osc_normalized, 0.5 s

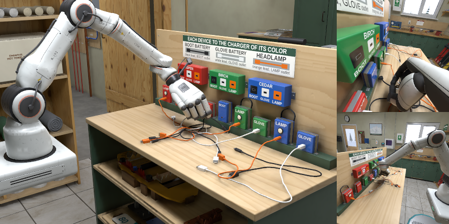R 734 -136 59, 44 -10 -89, -20 -98 1, 0, tips 25 56 155, 27 74 158, 9 63 92, -14 60 82, -31 58 74. Base. Camera -276 -1300 570, 55 78 -30, 81 -58 -2

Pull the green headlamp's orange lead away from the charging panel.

[-0.151, -0.034, 0.219, -0.004, 0.008, -0.209, 1.00, -0.001, 0.005, -0.002, 0.000, -0.010, -0.006, 0.000, -0.002, 0.005, 0.002, -0.005, 0.008, 0.001, -0.006, 0.001, 0.000, 0.000, 0.000]
